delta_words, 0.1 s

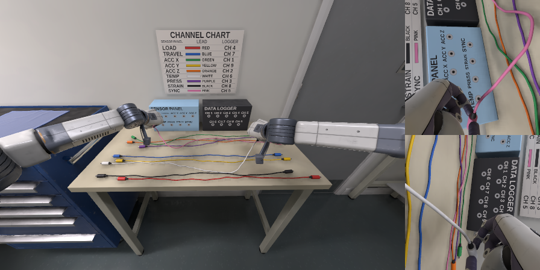R 263 348 495, 57 67 48, -64 0 77, 2, tips 18 35 106, 19 60 108, 6 45 63, -10 43 56, -22 41 51. L -257 348 606, -46 67 59, -77 2 -63, 3, tips 18 -33 106, 18 -58 108, 6 -45 64, -10 -42 56, -22 -41 51. Base. Head 0 34. Camera 432, 0 55 83, 100 0 0

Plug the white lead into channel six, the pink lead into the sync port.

R left 46 down 2 away 27 ccw 10 close 2t501509496i501491495m500500500r500500500l501500501 L right 43 down 1 away 1 cw 9 close 3t500497498i501504499m500500500r500500500l501501501 B500500500 E501501
